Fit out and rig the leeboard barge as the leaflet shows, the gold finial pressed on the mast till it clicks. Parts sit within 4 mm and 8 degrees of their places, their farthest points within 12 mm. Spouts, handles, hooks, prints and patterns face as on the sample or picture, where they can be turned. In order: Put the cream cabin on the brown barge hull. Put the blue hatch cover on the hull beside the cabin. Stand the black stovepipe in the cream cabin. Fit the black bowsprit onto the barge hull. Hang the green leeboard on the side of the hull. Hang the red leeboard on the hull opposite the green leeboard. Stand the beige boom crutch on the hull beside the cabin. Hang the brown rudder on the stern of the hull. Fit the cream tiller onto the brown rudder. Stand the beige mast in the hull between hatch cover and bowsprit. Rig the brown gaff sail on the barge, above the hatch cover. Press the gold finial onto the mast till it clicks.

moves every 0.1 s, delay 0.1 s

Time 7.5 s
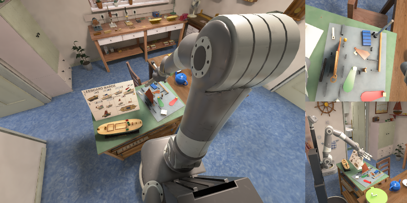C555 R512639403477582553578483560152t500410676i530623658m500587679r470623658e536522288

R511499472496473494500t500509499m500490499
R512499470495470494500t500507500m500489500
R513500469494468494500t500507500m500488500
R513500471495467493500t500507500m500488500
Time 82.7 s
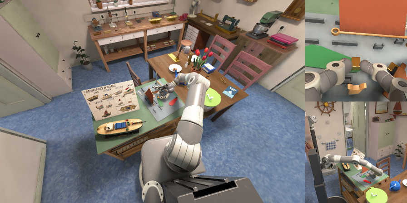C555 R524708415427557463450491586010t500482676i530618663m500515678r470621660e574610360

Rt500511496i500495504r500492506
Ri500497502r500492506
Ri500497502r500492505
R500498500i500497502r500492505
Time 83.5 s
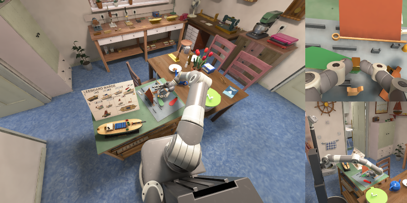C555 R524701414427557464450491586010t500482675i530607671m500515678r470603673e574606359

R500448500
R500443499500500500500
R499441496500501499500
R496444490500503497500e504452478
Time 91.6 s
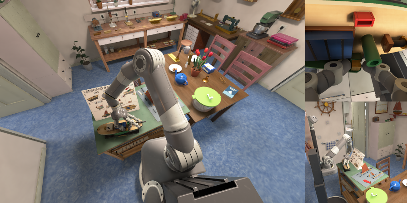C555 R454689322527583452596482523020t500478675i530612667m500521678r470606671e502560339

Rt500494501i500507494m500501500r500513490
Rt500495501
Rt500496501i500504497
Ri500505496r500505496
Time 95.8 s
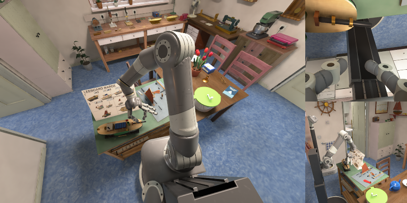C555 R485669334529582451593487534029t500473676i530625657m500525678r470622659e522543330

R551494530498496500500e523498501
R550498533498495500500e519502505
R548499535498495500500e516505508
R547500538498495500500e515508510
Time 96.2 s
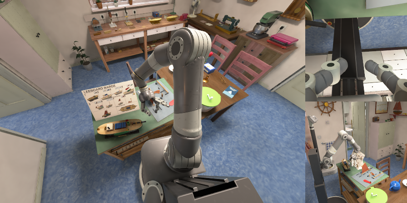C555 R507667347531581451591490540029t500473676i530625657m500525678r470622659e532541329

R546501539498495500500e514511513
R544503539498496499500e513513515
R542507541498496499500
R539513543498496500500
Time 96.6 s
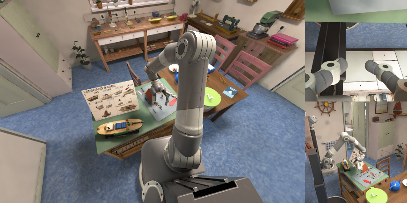C555 R527667364534580450588492546029t500473676i530625657m500525678r470622659e539545334

R537519543499496500500
R535522543499496500500
R533525543499496500500
R531528543499496500500e507538527
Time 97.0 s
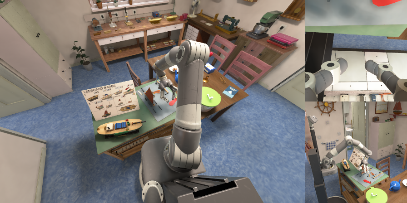C555 R544675383536578449586494551029t500473676i530625657m500525678r470622659e543556345

R530530543499496500500e506542527
R529530543499496500500e503545525
R528529542500496500500e501547523
R526528539500497500500e500548520
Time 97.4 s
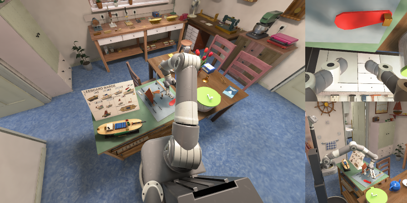C555 R558688402538577448583496556029t500473676i530625657m500525678r470622659e546575357

R521523531500497500500e499541515
R514516521e499528509
R505508511
hold
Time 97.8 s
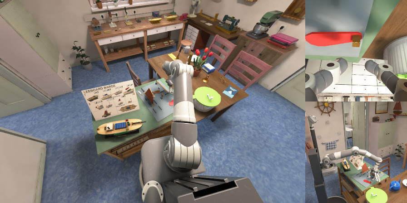C555 R566696414539577449581497558029t500473676i530625657m500525678r470622659e546593364

hold
hold
hold
R500507501
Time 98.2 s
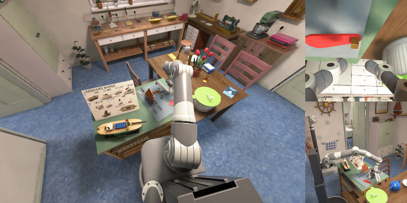C555 R566697414539577449581497558029t500473676i530625657m500525678r470622659e546594364

R499514501
R499518501
R499519500
R500517500
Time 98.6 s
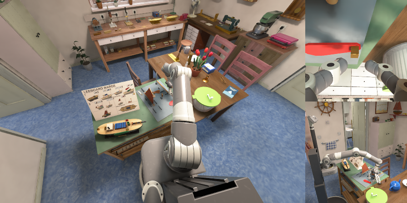C555 R566703414540577449581497558029t500473676i530625657m500525678r470622659e545598365

R500515500
R500508500
hold
R500501500t500499500
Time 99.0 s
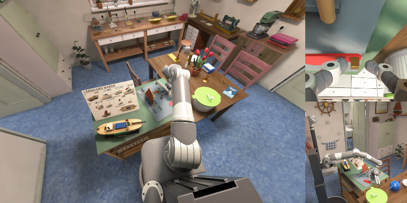C555 R566708415539577449581497558029t500473676i530625657m500525678r470622659e545602366

Rt500504500m500495500r500503497
Rt500505500m500494500
hold
Rt500505500m500494500
R500500500500500499500t500505500m500494500
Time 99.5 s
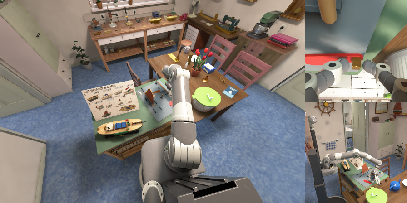C555 R566708415539577449581497558021t500477676i530625657m500521678r470621660e545602366

Rt500505500m500499499
Rt500505500m500500499
Rt500505500
Rt500505500
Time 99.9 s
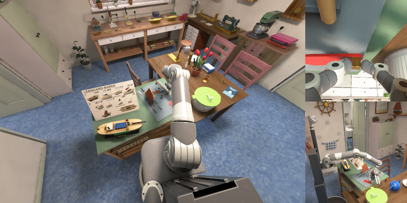C555 R566708414540576449581496558014t500482676i530625657m500519678r470621660e545602366

Rt500501500
Rt500503498i500498502m500491497r500502498
Rt500507496i500493506m500484494r500498501
Rt500510495m500480492r500494505
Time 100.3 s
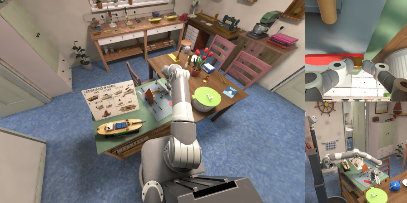C555 R566708414540576449581496558012t500484676i530624657m500519678r470621661e544602366

Rt500507497i500492506m500488496r500493506
Rt500504499i500492506m500493498r500494504
Ri500492506r500496503
Ri500492505r500497502
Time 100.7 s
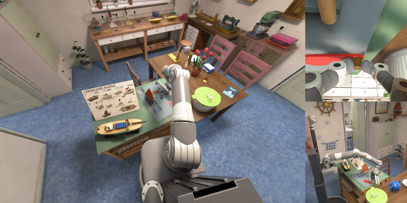C555 R566708414540576449581496558011t500484675i530615665m500518678r470611668e545602366

R500499500i500492505r500496503
R500490500i500492505r500498501
R499479499500500501500i500492505
R494468496501499504500i500492504r500501499
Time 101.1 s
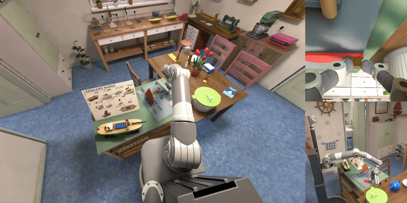C555 R566705414540577450581496558011t500484676i530605671m500518678r470608670e544601365

R488460492501499506500e510458488
R481454488502500510500t500505498i500496502m500492497r500505497
R476452486502499513500t500506497i500497501m500490496r500504497
R474450484503499514500t500508497i500497501m500489496r500503498
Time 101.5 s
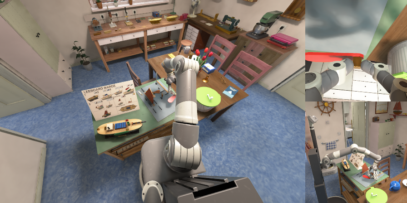C555 R559687411531582452580504560011t500484676i530598675m500518678r470606672e548583360

R473451483503500514500t500509496i500497501m500487495
R472452482504500515500t500510496m500485494
R471454480505500516500m500484494e517457463
R470457476507500517500t500510496e519458458
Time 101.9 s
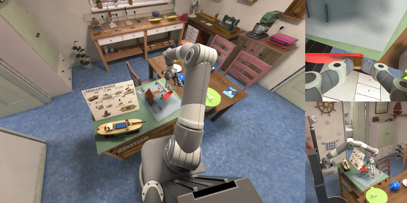C555 R546666403513590459577517562010t500484675i530595676m500517678r470606672e553561347

R469460474510500519500
R468463471512501520500
R466466469513502520500
R465472468514503520500
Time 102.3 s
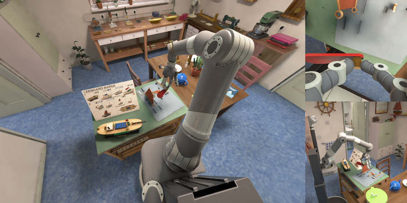C555 R531649391488596475570526566010t500484675i530595676m500517678r470606672e560541326

R464477469515504520500
R461485473514505518500
R457494478513506516500
R453503485512508513500
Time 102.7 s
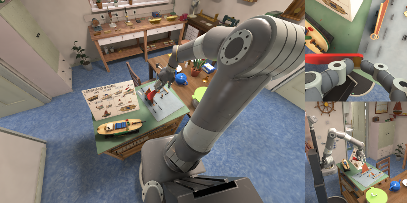C555 R514640379462592498567529568010t500484675i530595676m500517678r470606672e555527300

R450511491510511511500
R448517496508512508500
R448522501507513505500e501502510
R453524504505512503500e508506521
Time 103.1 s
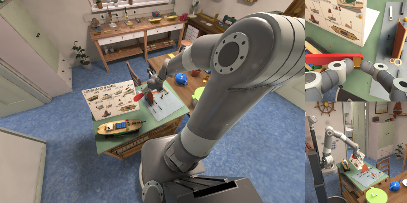C555 R492646376452586517573529562010t500484675i530595676m500517678r470606672e547523291

R462521505503510502500e505508526
R467519506503509501500
R471517505503508501500
R474515503502507500500
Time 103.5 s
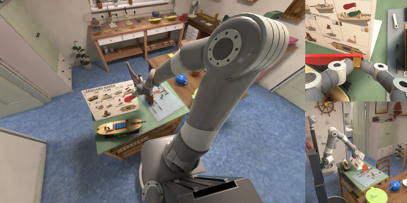C555 R475655378454584528581527552010t500484675i530595676m500517678r470606672e548526301

R478514502502507499500
R479513501502506499500
R479513500502506499500
R481513499503506499500
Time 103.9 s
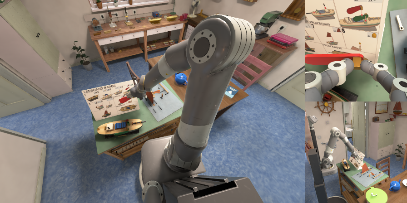C555 R466662379457584534586525545010t500484675i530595676m500517678r470606672e540528308

R482512496503506498500
R484511494503506498500
R483510493503506498500e475503501
R485511493503505497500e478504503
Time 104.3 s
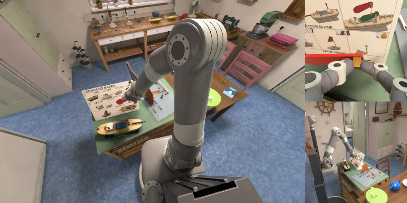C555 R458667377463583541590522538010t500484675i530595676m500517678r470606672e528529310

R485511493504505497500t500509497i500499501m500487495r500502499e480506505
R485511484506507495500t500505498m500493497e478506503
R487511471508508492500t500504499i500500501m500494498e471505497
R488511463510508490500t500505498i500501500m500492497r500502499e465506494
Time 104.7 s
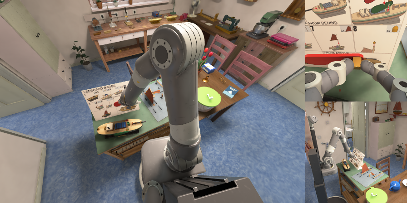C555 R451672371473582550594513530010t500484675i530595676m500518678r470607671e519532311

R492509457511508488500t500506497m500489496r500501499e461508491
R499506453511508487500t500508497m500488496
R502505454511507487500t500509497i500499500m500486495
R502506459509505489500t500510496m500484494
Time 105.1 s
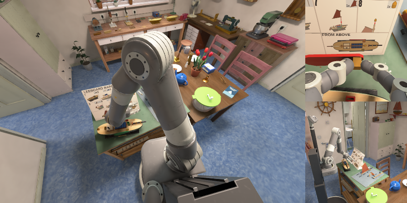C555 R450675353494576565598492519010t500484675i530596676m500517678r470605672e503535307

R501510471506504492500
R502517484503502496500r500504497
R502520492t500509497m500487495
R502520495t500505498m500492497r500504497
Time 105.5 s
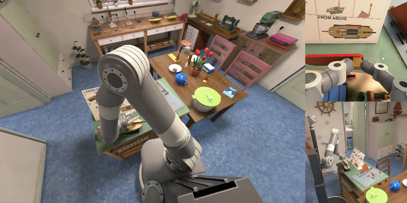C555 R451681342504570571597481514010t500484675i530594676m500517678r470603673e488541304

R502515496500500500500t500504499i500501500m500494498r500506496
Ri500502499
Ri500502499m500493498r500507495
Ri500502499
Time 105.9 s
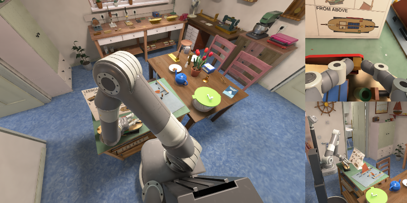C555 R452686341504570571597481514011t500484676i530596676m500518678r470603673e483545305

hold
R499501499501500501500
R497503497502499502500
R497503496502498502500
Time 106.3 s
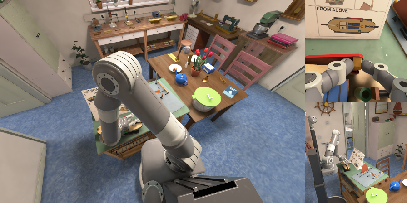C555 R451686340503570572597481514011t500484676i530597675m500518678r470603673e483545305

hold
hold
hold
hold
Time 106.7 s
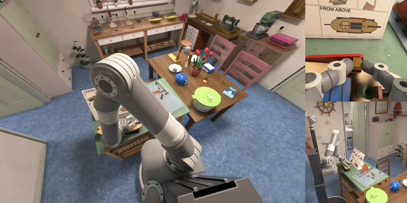C555 R451687340501569573597482515011t500484676i530597675m500518678r470603674e481546305

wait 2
R500501500
hold
R500501500
R501501500
R501502500
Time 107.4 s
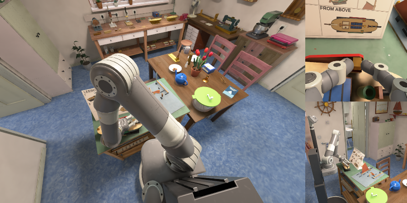C555 R451687340501569573597482515011t500484676i530597675m500518678r470603674e481547305

R500502500
R500502500
R500503500
R500504500
